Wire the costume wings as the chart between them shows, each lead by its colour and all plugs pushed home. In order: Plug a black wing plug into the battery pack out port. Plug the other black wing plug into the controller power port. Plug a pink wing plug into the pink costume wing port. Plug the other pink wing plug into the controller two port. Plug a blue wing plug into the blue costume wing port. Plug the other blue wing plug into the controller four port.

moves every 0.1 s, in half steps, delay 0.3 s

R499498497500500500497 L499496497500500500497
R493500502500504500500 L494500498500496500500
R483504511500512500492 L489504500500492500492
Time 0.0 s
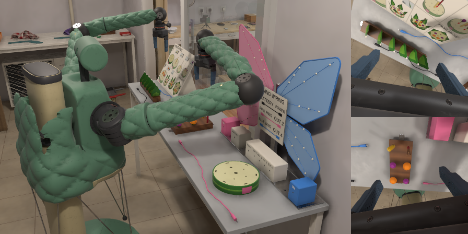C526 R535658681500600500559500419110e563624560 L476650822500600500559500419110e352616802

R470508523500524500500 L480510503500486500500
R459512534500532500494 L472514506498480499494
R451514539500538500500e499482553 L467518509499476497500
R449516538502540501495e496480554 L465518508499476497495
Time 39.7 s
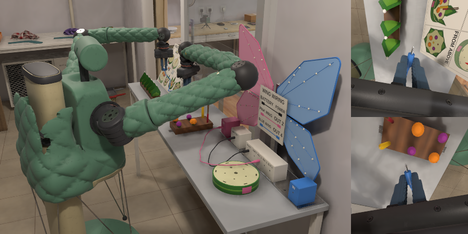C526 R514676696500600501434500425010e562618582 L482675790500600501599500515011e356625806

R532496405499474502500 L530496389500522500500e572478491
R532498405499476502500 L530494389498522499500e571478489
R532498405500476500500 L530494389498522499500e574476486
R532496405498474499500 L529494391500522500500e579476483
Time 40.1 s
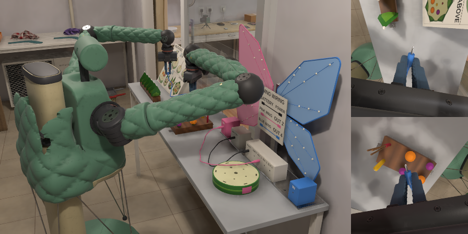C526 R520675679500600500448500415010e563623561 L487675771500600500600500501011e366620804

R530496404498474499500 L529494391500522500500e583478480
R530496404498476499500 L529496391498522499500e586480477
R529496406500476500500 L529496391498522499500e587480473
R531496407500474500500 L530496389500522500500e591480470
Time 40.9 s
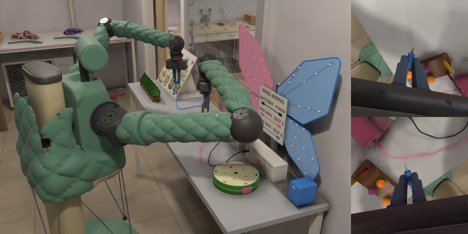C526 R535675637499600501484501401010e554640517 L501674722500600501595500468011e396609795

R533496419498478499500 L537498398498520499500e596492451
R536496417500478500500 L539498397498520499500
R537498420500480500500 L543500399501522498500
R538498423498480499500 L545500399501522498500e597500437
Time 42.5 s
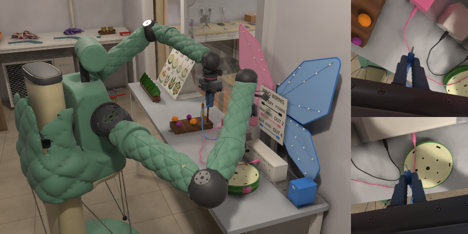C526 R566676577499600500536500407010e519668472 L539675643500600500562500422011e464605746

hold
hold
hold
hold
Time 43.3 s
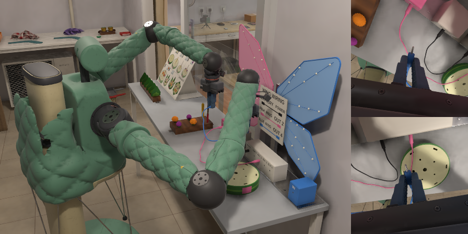C526 R567676575499600500537500407010e518669471 L540675641500600500561500421011e466605744

hold
hold
B499495496
B497487490
B495478483
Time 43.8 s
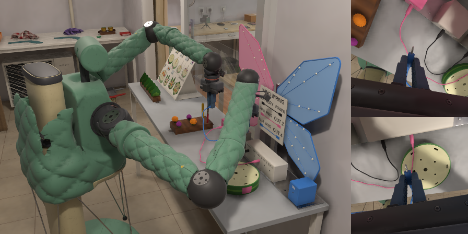C526 R567676576499600500538500407010e518668471 L540676642500600500561500421011e466605744

L498498493502500501500 B494471477
B492464471
B490459467
B490457465
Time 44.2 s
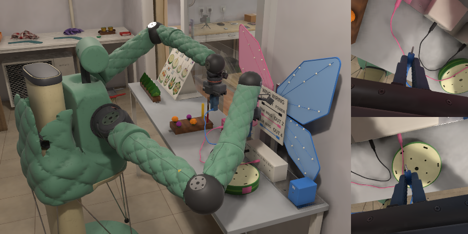C526 R568676564499600499534500406010e516669463 L543676631500600499559499419011e471605737

B490456464
B490458466
B491462470
B492467474
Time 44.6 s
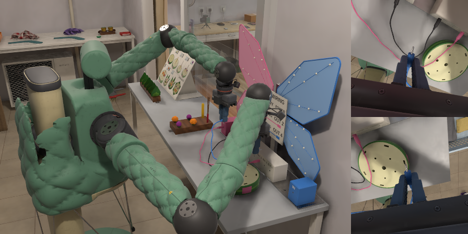C526 R569676530499600500525500403010e507669437 L550676599500600500551500414011e488605713

B494475479
B497485487
B499493494
hold
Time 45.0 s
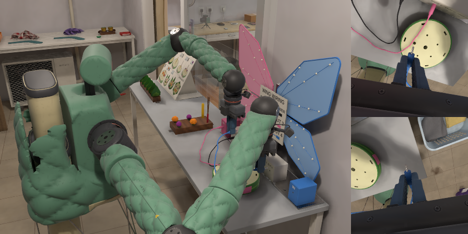C526 R567676504499600500518500402010e498668412 L553676575500600500544500410011e501605690

hold
hold
hold
R496498497
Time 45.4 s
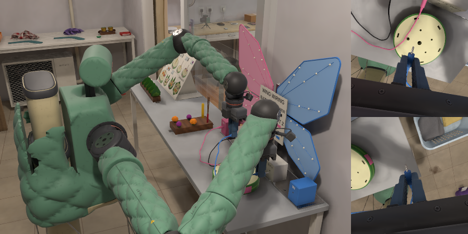C526 R566676497499600499516500401010e495668406 L554675568500600500542500409011e505605684

hold
hold
hold
hold
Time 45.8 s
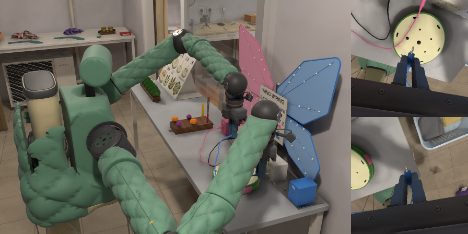C526 R565676496499600500516500401010e494668406 L554676567500600500542500409011e505605683

R500498502 L500498500
R513506506500498500500 L510506497500502500500
R532514515500494500500 L523516495500504500500
R554526522500490500500 L539528493500506500500
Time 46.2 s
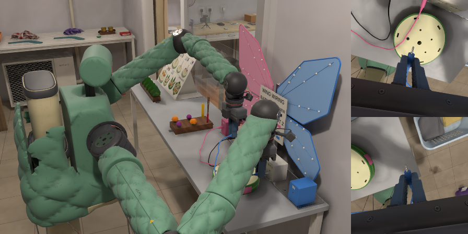C526 R566676497499600500516500401010e494668406 L554676567500600500542500409011e505605683

R569538528500488498500 L554538491500508500500
R573546530500488498500 L556548488500510498500
R569552528500488498500 L550552487500510498500e531546464
R559552524500490498500 L544552490498508498500e529544466
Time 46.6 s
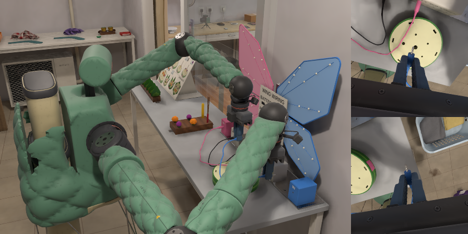C526 R574681500499600500521500402010e498667408 L561680566499600500539500408011e507609681

R550546521501492496500 L538546491498506498500
R538538517500494498500 L529538494500504498500
R528528514500494498500 L519528497500504500500
R513514506 L508514499
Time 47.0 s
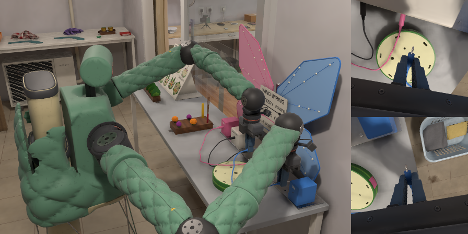C526 R588692505499600500528500404010e507664413 L572692563500600500533500406011e513617675

hold
L498496500500500498500
R498494502
hold
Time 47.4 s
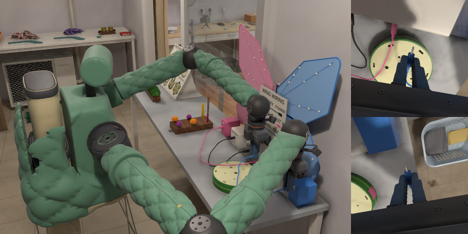C526 R594698507500600500531500405010e511664415 L576697563500600500531500405011e516622673

hold
hold
R494508513 L501508492
R492522527 L509522481
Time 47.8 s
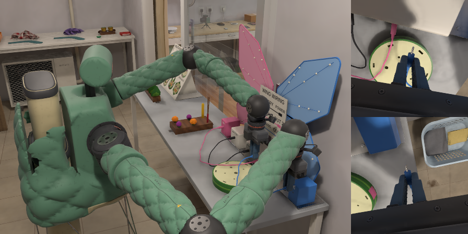C526 R594698507500600500531500405010e511664415 L576697563500600500531500405011e516622673

R493540539 L517540468
R494550546e526494518 L521550463e526540445
R497546536 L518548472
R501534522 L514536486
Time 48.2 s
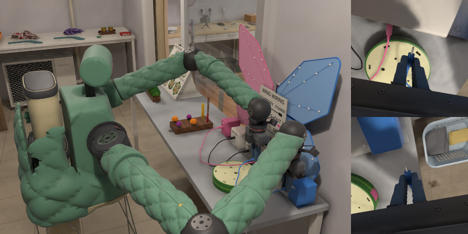C526 R593701511500600500531500405010e512664415 L577700560500600500531500405011e517624671

R504522513 L512522500
R509512507 L512512504
R511502506 L511502506
R512498504 L509498505
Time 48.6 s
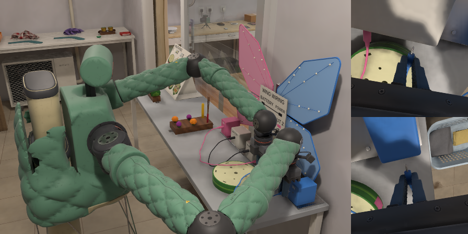C526 R593710517500600500531500405010e516663418 L581709555500600500531500405011e520629664

R511496506 L509496505
R509496505 L509496505
L506496503
hold
